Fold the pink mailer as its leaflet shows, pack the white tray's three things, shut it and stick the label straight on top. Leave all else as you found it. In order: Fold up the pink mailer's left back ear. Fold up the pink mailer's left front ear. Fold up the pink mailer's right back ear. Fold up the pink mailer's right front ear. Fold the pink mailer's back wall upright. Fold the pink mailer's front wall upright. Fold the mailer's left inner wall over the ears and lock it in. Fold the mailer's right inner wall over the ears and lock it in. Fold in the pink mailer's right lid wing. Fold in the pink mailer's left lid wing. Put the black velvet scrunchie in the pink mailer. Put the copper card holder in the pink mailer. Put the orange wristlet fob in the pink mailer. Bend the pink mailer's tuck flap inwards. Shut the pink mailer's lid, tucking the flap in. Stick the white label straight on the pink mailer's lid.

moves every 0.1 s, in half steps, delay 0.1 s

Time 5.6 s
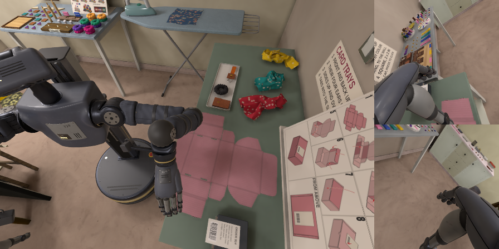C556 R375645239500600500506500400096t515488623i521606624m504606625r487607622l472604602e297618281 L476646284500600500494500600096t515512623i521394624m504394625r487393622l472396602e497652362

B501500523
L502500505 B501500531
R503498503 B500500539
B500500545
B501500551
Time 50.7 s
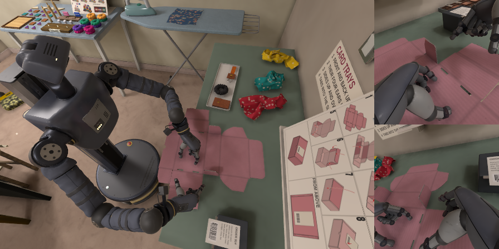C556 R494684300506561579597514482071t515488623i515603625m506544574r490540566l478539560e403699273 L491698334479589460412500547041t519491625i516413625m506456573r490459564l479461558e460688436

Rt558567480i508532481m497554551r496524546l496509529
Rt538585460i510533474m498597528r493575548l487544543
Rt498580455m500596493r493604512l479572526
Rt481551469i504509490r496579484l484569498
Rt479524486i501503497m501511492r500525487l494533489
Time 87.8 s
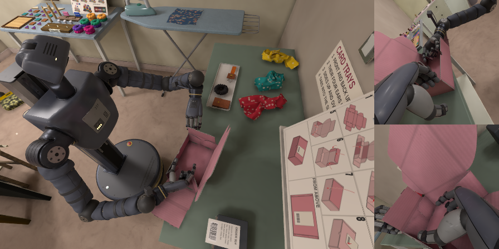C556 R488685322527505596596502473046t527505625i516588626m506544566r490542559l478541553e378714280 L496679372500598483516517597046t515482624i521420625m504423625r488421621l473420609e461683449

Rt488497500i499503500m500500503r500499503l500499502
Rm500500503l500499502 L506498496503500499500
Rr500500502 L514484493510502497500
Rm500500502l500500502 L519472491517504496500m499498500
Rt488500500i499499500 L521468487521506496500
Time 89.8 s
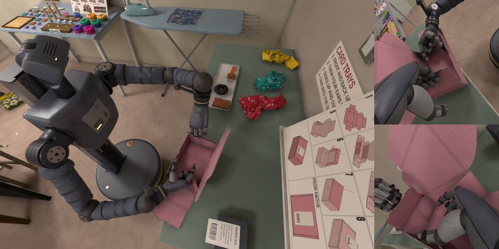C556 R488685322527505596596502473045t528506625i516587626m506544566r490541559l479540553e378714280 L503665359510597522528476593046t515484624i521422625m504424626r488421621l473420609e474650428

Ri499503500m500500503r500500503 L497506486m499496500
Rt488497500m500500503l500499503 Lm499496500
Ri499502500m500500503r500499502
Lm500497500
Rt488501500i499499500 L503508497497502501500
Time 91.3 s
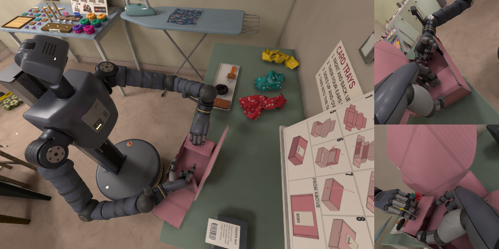C556 R488685323527505596596502473048t528504625i516591626m506544569r490541561l479540555e378714280 L503682355505600499542499591025t516466621i521427625m504425624r488423621l473422609e471665431

L504548495523500490500t499518503i500495500
Ri499502500m500500502r500500501 L502538496516500492500t500507500i500496500m500499500r500499500l500499500
R503520499r500500501l500500501 L502536496514500493500t501500500
L503532497513500495500t500498500
Rt487499500r500500501 L503518497
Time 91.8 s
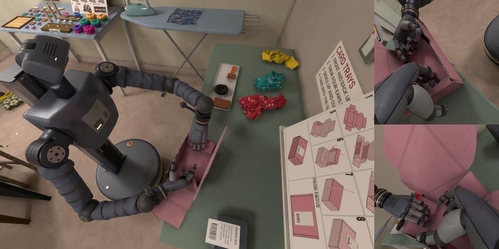C556 R488685323527505596596502473051t528502625i515592626m506544572r490540563l478540557e378714280 L503693356513597518542478588046t515484624i521422625m504423625r488423621l473421609e471666428

Li500501500
L503504499
Li500502500
Rt487500500
hold
Rr500500499 Lt500495500i500501500r500505500l500506500
Li500500499
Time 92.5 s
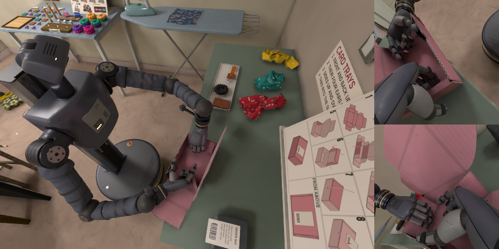C556 R488685323527505596596502473051t528502625i515592626m506544572r490540564l478540558e378714280 L503695355514597521542474587044t515483625i521423625m504423625r488423621l473421609e471666427

Rt487499500 Lt500495500i500500499r500505500l500506500
Lt500495500i500500501r499500500l500505500
Lt500496500i500499501r500499500l500505500
Rt487500500 Lt500496500l500505500
Lt500495500l500505500
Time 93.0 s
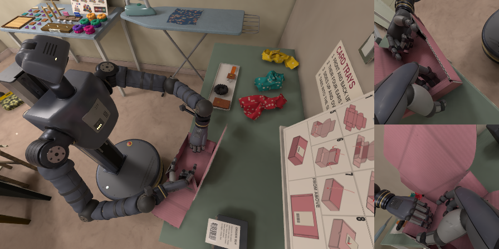C556 R488685323527505596596502473051t528502625i515592626m506544572r490540564l478540558e378714280 L503695355514597521542474587037t515475625i521422626m504423625r487426622l473431609e471666427

Ri499500500m500500499 Ll500505500
Lt500495500l500505500
Lt500496500l500505500
Rt487501500l501500499 Lt500496500l500499500
Ri500499499m500500499r500500499 Lt500496500
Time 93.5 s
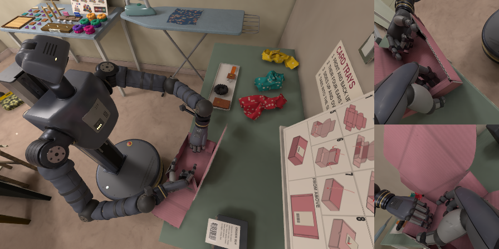C556 R488685322527505596596502473051t528502625i515591626m506544571r490540564l478540558e378714280 L503695355514597521542474587031t515469625i521422626m504423625r488426622l472437609e471666427

Lt500497499i500503500m500501500l500490500
Ri499501499m500500499l500500499 Lt502480492i500512498m500506499r500503499
Rt487499500i499503500 Lt504465482i499521495m500511497r500505499
Ri499504500 Lt506459476i499524493m500513496r500506499
Rt487499500m500500501l500500501 L500500496497500501500t506467480m500508498r500505499l500501500
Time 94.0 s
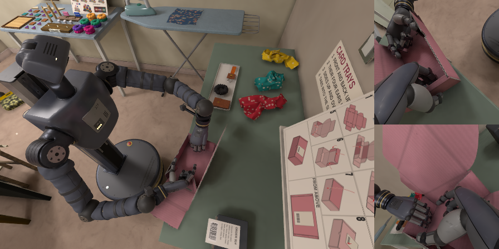C556 R488687322527506596596503473050t522502625i516591626m506544570r490540563l479540556e378714280 L504695356514597522542474587006t516452619i521432624m504430623r488429621l472427609e471666428

Rr500500501 L502498501492500503500t504475485i500521493m500509497r500505499l500503500
L502498505486500507500m500510497
Rm500500501 L503500508484500508500i499522493l500503500e497508523
Rr500500501 L504502506484500508500t504474485m501510497l500503500
Ri500501500m500500501l500500501 L504500506482498508500
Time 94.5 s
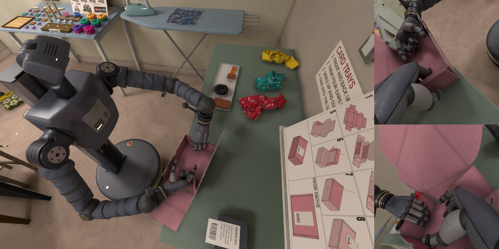C556 R489687323527504596596501473050t516503625i515592626m506544571r490540563l479540557e377715281 L504695356509599511543486589004t516451619i521432624m504431624r487431621l472430609e470668430

L504500506482498508500i500523492m501511496r501505499l500503500
L504500506484500508500m500513495
L504500506484500507500
L504498506484498507500
L504496506484498507500t503476486i498523491r500506498l500504499
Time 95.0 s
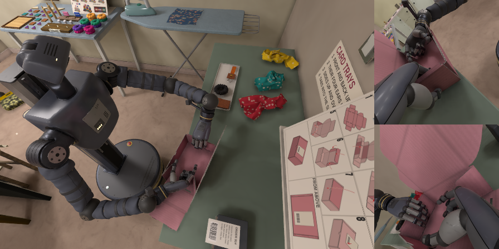C556 R489687323527504596596501473050t516503625i515593626m506544572r490540564l478540558e377715281 L504695356501600495544504590003t516450619i523433625m504432624r488431621l472431610e469672434

L504496506484498507500
L505496504487498505500
Rm500500501
L502496501495496502500
Lt503476486r500505499l501504500
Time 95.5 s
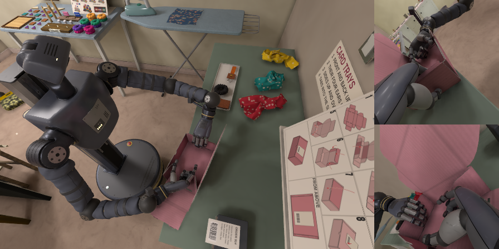C556 R489687323527504596596501473050t515504625i515592626m506544573r490540564l478540558e377715281 L504695357497599487544513589002t516451620i522434625m504433624r488432621l472431609e468674436

hold
L503496499498496499500
L503498499506496496500t503477487r500506498
L501500498514498493500t502479489i498521492l500503500
L499502497519498491500
L499504497519496491500t502484493i498516495m500510496
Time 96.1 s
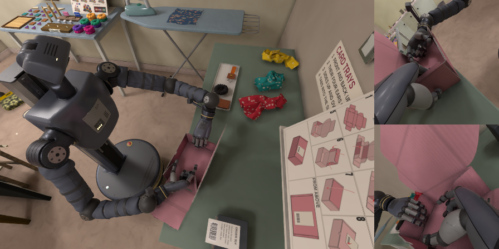C556 R489687323527504596596501473050t515504625i515592626m506544573r490540564l478540558e377715281 L504695357500600493544506589003t516451620i522433625m504433624r487433621l473432609e468673435

L500500496514498493500t501491496i499512496m500507497r501504499
Rt500497500 L500496496507498494500t500494498i499507498m500504498r501502499l500501500
L499490497501498498500t500498499i500502500m500501500r500501500l500499500
L499478497497500501500t500499499i501499500m500499500r499499500
Rt500501500i500499500 L499458497495500502500t500500499i501498500m500498500r499498500l500497500
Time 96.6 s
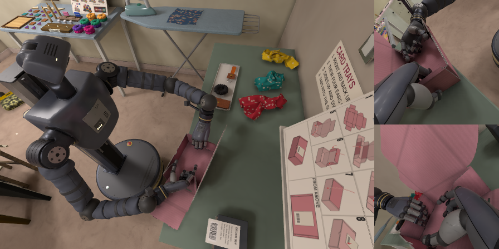C556 R489687323527504596596501473051t515502625i515593626m506544573r490540564l478540558e377715281 L504695357506600504543494590006t515453621i521433625m504433624r488433621l473433609e470670433

Rt500505500i501494500m500500498r500500498l501500499 L500442500495500502500t500498499i500500499m500500499r500500499l500499500
Rt499507500i500492500m500500497r500500497l500500498 L501436503494500504500t500500499i500499500m500499500r500499500l500499500
Rt500503500i500496500m500500497 L504444506495500502500t500501500l500499500
Rt500499500i500501500m500500497r500500497l500500498 L508470516
Rt500496500i500504500m500500497r500501498l500500498 L511496520
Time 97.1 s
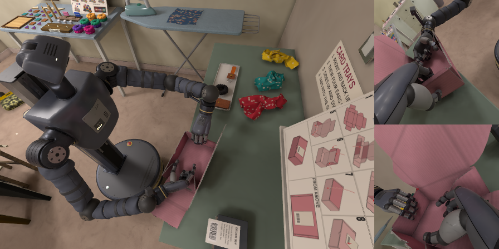C556 R488687323527504596596501473042t515508625i515585626m506544570r490540562l479540556e377715281 L504681357503600499544499590009t515454621i522430625m504430625r487429621l472428609e471665432

Rt500495500i500505500l499501499 L507516514i500501499m501501499
Rm500499500r499501500l499500500 L502522505r501501499
Rt500496499i500503499m500500502r499500502l500500502 L502514501l501502500
Ll500501500
Ri500502500m500500502r500500502l500500502 Lt501499499
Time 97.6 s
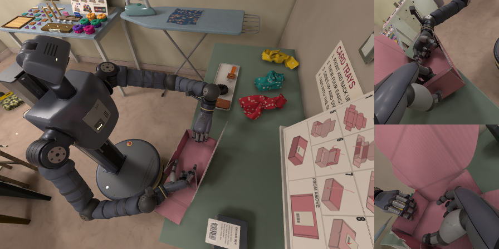C556 R488687323527504596596501473048t516504625i515590626m506543568r490541560l479540555e377715281 L506683359503600499544500590011t515456621i522430624m505429624r488429621l473429609e471666434

Rt500498500m500500502r500500502 Li500502500
Rm500500502l500500502 L500504500t501498499m499502499r500501500
Rt500497500i500501500r500500502 L501516503
Rm500500501 L501526503r499502500
Rl500500501 L501530503t500497499l500502500
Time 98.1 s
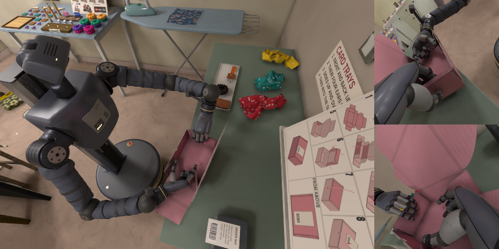C556 R488687323527504596596501473050t515503625i515592626m506544571r490541563l479540557e377715281 L506685360504600499543500590011t516456621i522430625m504430624r488430621l473430609e471667434

Rm500500501 L502528501t500496499r499500500
L501528498t500495499m500501500l500501500
L499522497t500494498r500499500
L498514499
Lt501494498i499501500m501501501r501501500
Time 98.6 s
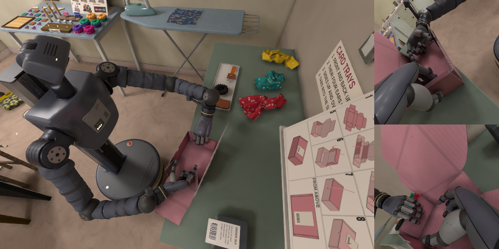C556 R488688322527504596596501473051t515502625i515592626m506544573r490541564l479540558e377715281 L506692360504600498543500590011t515457622i522431625m504430623r487430621l473431609e469670435

Lt501494498r501503500
Lr500505500
Lt501494498
Lr500504500
Lt501493497
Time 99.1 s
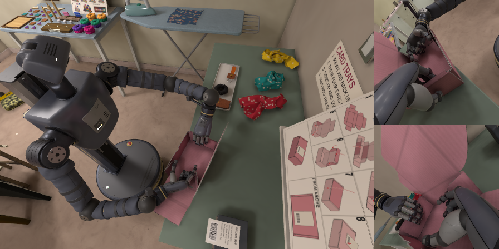C556 R488688322527504596596501473051t515502625i515592626m506544573r490541564l479540558e377715281 L506692360504600498543500590010t515456621i521431625m505431624r487432621l473431609e469670435

L499506497t500509503i500503501m499504501r501500500l500503500
R500498500 L498506495t500510503
R501496498 L499506493t500510503i500503501m500499501r500499500l500505500
R501494498 Li500506500
R499494497 L498500499500502500500t500499499i500502499m500502499l500503500
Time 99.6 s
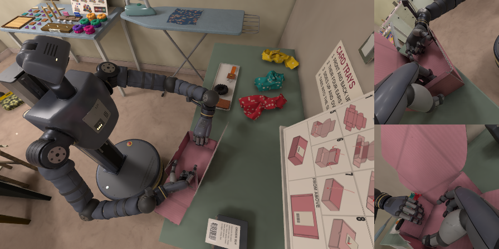C556 R488687322527504596596501473052t515502625i515592626m506544573r490541564l479540558e377715281 L506693359503600499544500590016t515464624i521434626m504433626r488432621l473434609e469671435

R497494497 Lt501490497i500505498m500505499r500501500
R498494495 L493500506500498500500t502482494i500507497m500507498r500502500e499498513
R499496491 L487500516500492500500t502481493i500510497m500505498
R500496489 L482500527500488500500t501487495m500504498r500502499
R498498488 L481500531499486502500t501491497i499509498m500504499r500502499l500501500
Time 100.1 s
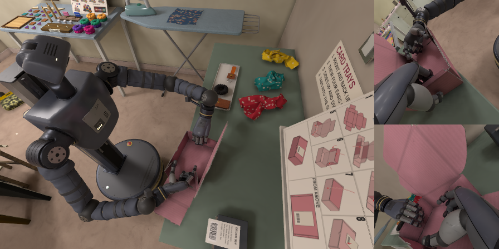C556 R488686321527504596596501473052t515501625i515592626m506544573r490541564l479540558e377715280 L504693361504600499542500591005t516457622i521438624m504437624r487434621l473437609e469671438

R498498488500498500500 L481498531499486502500
R499498487 L481498531500486500500i499510497m500505499
R501498483 L483500532500486500500i500512496l500501500
R499498480 L484502534502486501500t500492497m500506498
R499492482 L484502533502488501500i500513496
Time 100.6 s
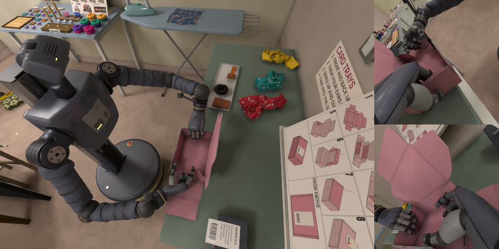C556 R488685318525503597597501475041t516506625i516581627m506544573r490541564l479540558e377714279 L499692368503600498529501596004t516456622i520436625m504437625r487435621l473438609e465675449

R501476487 L488502525500492500500
R504468502500500500500 L493502517500494500500m501505498
R506476526 Lt500488495l500501500
R507488535 Li500510497
R505494524 Lt500484494i500507498m500501500
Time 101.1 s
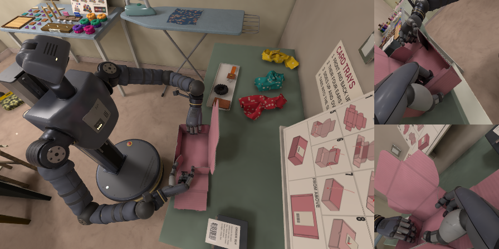C556 R488680318525504597597502474037t517510626i515580627m506544573r490541564l479540558e379712277 L496693374504600499522500598005t516460623i520440625m504441623r487435621l473439609e462676456

Lt500482493i500505498
hold
hold
R499510502
R498514495
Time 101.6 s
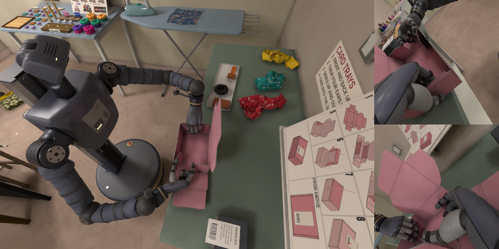C556 R489679320524503597597502475037t518509626i515579627m506544573r490541564l479540558e380712277 L496693375504600499522500598005t515462624i521442624m504442623r487435621l473440609e462676456

R496514488
R495510481 L496498494500502500500
R495504474 Lt501485494i500508498m500503499l499501500
R494500472 Li500510497
R492500471 Lt500487495
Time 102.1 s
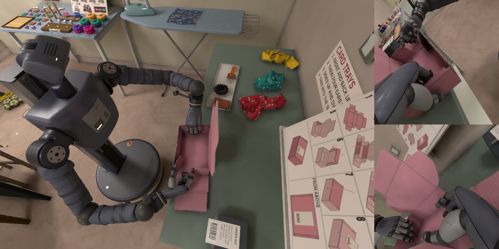C556 R488681315525504597597502475040t516509625i515584627m506544573r490541564l479540558e378712276 L496693374504600499522500597004t516459623i521438625m504440624r487435621l473440609e462676456

R492500471
R494500482t499495499i500505499m500500502r500500502l500500502
hold
R500500500l500499501 Lm500505498
Rt500499500
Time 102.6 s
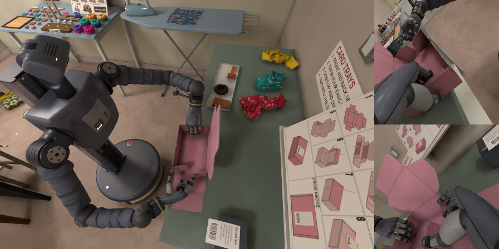C556 R486682310526504597597502474054t515500624i515594625m506544574r490541566l479540560e376711275 L496693374504600499522500597004t515459623i521439625m504440624r487435621l472441609e462676456

hold
hold
hold
R499498502
hold
hold
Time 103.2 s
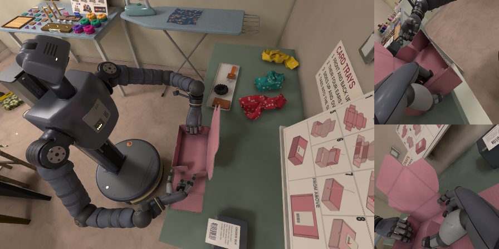C556 R486681310526503597597502474055t515499624i515595625m506544574r490541566l479539559e376711275 L496693374504600499522500597004t515459623i521439625m504440624r487435621l472441609e462676456

hold
R498496499 L499500502500504500500
R496492498500502500500 L501500503500508500500
R496492500 L501498503500510500500m500506497
R497492501 L499498502500510500500
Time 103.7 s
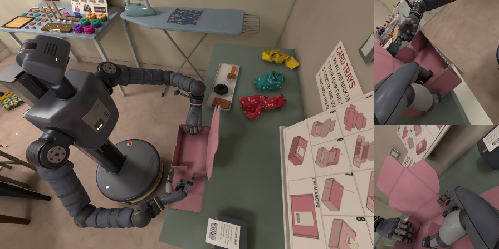C556 R486680310526503596596502474055t515499624i515595625m506544574r490541566l479539559e376711274 L496693374503600499526500596004t515459623i521439625m504441624r487435621l472441609e462676455

R498490504 L499500502500510500500
R499492508 L500500504500510500500
R504496523500502500500
R508498538 L500500500500502500500
R510500545 L500500500
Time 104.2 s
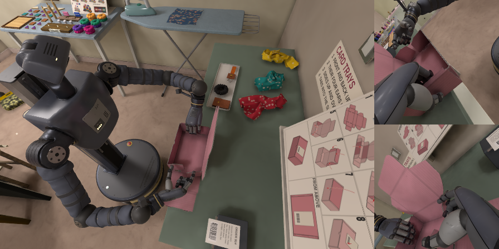C556 R486679314527504596596502473055t515499624i515595625m506544574r490541566l479539559e376711274 L496693375503600499533500594004t515459623i521439625m504441624r487435621l472441609e463675454

R510502543
R506502526
hold
hold
hold
hold
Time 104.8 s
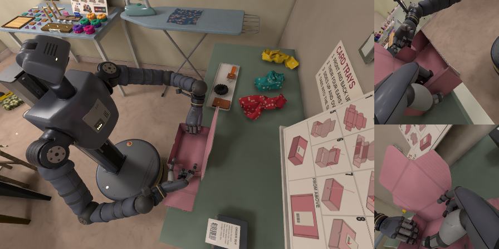C556 R488679321527503596596502473055t515499624i515595625m506544574r490541566l479539559e379713277 L496693375503600499534500594004t515459623i521439625m504441624r487435621l472441609e463675454

hold
L497498503
Lt500487495i499508497m501507496
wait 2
R502510501 Lt500489496i500507498m500506497
R502520501500498500500 Lt500491497i500506498m500505497
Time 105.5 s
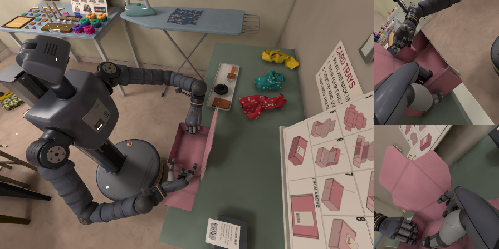C556 R488679321527503596596502473055t515499624i515595625m506544574r490541566l479539559e379713277 L496693375503600499534500594004t515459623i520439625m504441623r487435621l472441609e463675455

R502524501 Lt499493498i500505499m500504498r500499501
R502524501 Lt499494498i500504499
R502526501 Lt500494498m500503499
R502532501t496501500i498500500 Lt500495498i500503499r500501500
R503530499499498502500t493501500i497499500 L500506500m500503499
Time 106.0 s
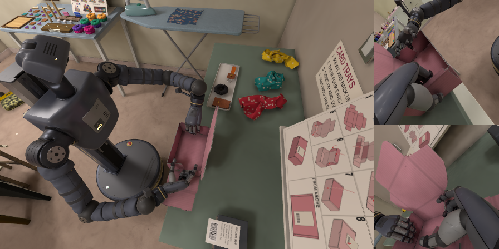C556 R488683321526503596596500473056t520499624i518595626m506544574r490541566l479539559e378714279 L495692375503600499534500594005t515460624i520439625m504441624r487434621l472441609e463675455

Ri495499500 L503512499
Rt489500500i493499499 L503514499t500495499m501502499
Rt488500500 L503516499t500496499r500501500
Rt486500499i492500499
R504526500t484500499i492502499 Li501502500
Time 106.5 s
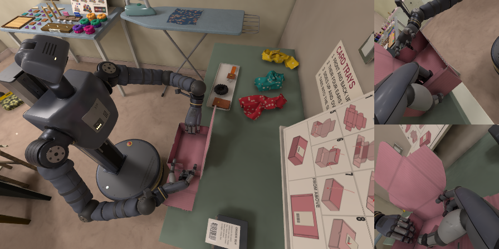C556 R488684321526503597597499474053t523500625i519592626m506544574r490541566l479539559e378714279 L495694375504600498534500594005t515461624i520439625m504441623r487436621l472441609e462676455

R504526500t483499499i492502499
Rt481498498
Rt481498497i493503498
Rt480498497i492503498
Rt480497497i492503498 Lt501496499m500501500
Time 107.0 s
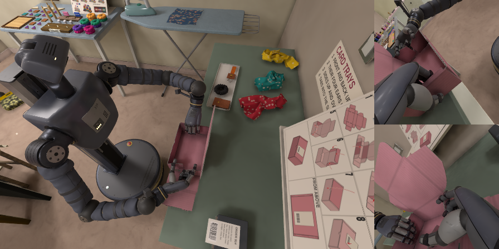C556 R488683321526503597597499474051t520502625i517592626m506544574r490541566l479539559e378714279 L495694375504600498534501594006t515460624i521439625m505441623r487436621l472441609e462676455

Rt479496497i491504498 Lt501498499i500501499m499500500
R503532499t479495497 L504508500t501498500m499499501
R503534499t479495496 L504506500t501499500i500501500
Rt478495496i492504498 L505504498
R503536499t477495496 L503502497t500500499
R503538499t477494496i492504498m499500500 Lm500499501
Rt477494496 Lt500499500
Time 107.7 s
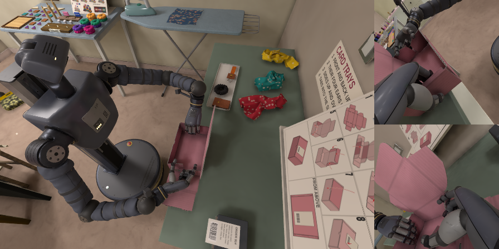C556 R488683321526503597597499474052t518501625i515593626m506544574r490541566l479539559e378714279 L495694375504600498534500594008t515461624i521438626m504439624r487436621l472441609e462676455

Rt476494495i492505498
hold
Rt475494495 Lt501499500
Rt487499498i497499499m501500500
R503538499t496513500i500487501m501500498r500500498l500501499
R503536499t498531498i501470499m501500497r500500497l501500498
R503528499t499546490i502456490m500500497l501500497 Li500501500
